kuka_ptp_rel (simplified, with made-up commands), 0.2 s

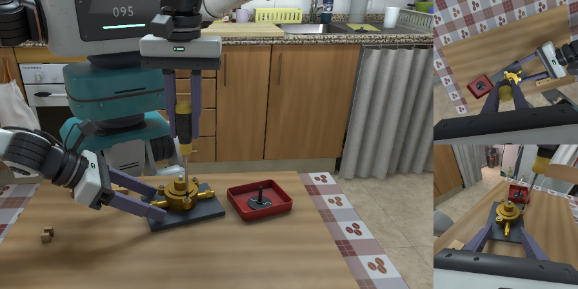R joints 70 56 -100 111 -67 25 -54, 415 -53 43, 13 79 -60, 99 -16 0, 76. L joints 108 10 -96 81 108 -90 36, 465 1 217, 0 0 -100, -56 -83 0, 28. Torso joints 312. Base. Camera 1007 -244 484, -77 45 -45, 50 87 0

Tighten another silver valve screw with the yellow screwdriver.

R: PTP_REL {A1 -0.06, A2 -0.05, A3 -0.01, A4 -0.07, A5 0.01, A6 -0.03, A7 -0.06}
L: PTP_REL {A1 1.48, A2 -0.19, A3 -2.10, A4 0.05, A5 1.73, A6 1.61, A7 25.00}
L: GRIP(0.0)
